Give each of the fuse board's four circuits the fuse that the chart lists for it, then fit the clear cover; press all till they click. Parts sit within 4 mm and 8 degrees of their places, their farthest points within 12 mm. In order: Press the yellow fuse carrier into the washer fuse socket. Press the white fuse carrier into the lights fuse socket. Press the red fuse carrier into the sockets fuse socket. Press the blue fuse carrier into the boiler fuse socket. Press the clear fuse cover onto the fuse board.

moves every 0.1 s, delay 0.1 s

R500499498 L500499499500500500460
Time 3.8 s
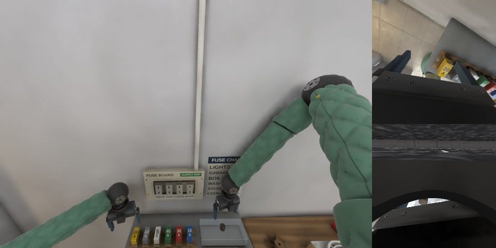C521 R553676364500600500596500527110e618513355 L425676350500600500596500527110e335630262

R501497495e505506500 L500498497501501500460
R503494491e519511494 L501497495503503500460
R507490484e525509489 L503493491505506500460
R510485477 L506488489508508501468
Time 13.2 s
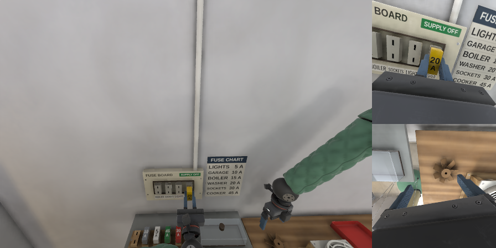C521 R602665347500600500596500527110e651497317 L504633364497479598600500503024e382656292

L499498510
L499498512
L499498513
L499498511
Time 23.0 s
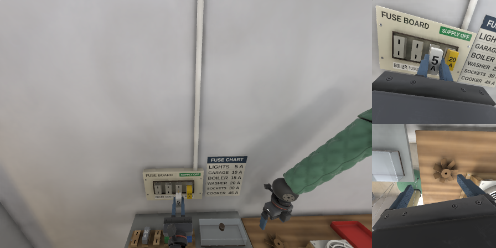C521 R602665347500600500596500527110e651497317 L491633357496479598600500504024e371660278

L499498513
L499499511
L499499509
L499498507
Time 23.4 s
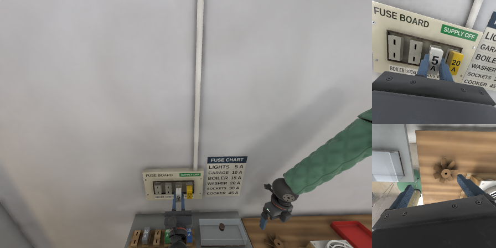C521 R602665347500600500596500527110e651497317 L491633362496480598600500504024e371658280

L499498508
L498498510e501495509
L498499511
L498499512
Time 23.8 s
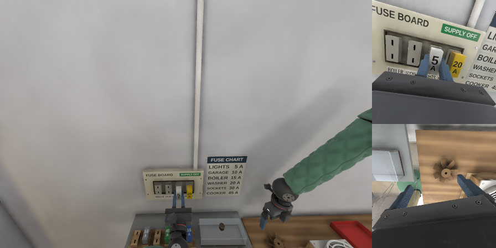C521 R602665347500600500596500527110e651497318 L491633365496479598600500504024e371657282

L498499514499500500500
hold
hold
L499499505
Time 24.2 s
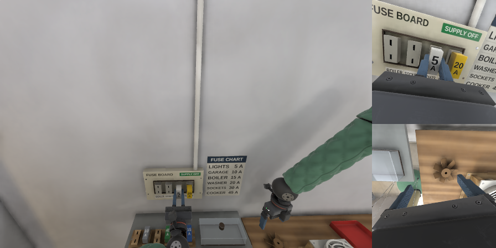C521 R602665348500600500596500527110e651497319 L491633367497480598600500504024e372657283

L499499501
L499499498
L499499497
L499499496
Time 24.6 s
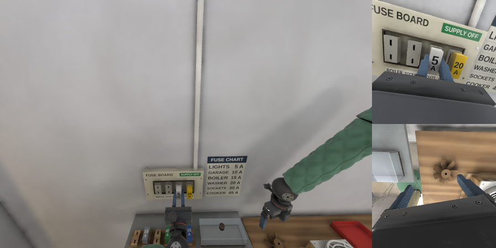C521 R602665347500600500596500527110e651497317 L491633365496480598600500504024e372658281

hold
hold
hold
hold
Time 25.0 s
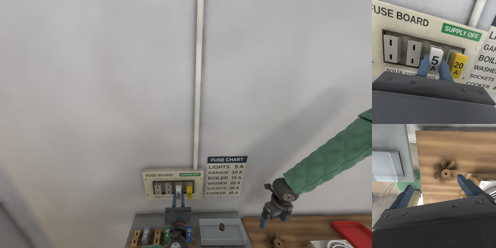C521 R602665347500600500596500527110e651497316 L491633365496480598600500504024e371658281

L499499497500500500514
L499499498e501497504
hold
hold
L499500496497500500500
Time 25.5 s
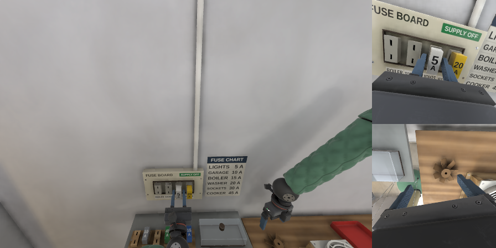C521 R602665347500600500596500527110e651497317 L491633365496480598600500504038e371657281

L499500492495500500500
L500502485492500500500
L500503480489500500500e503504497
L500505478486500500500e503504497
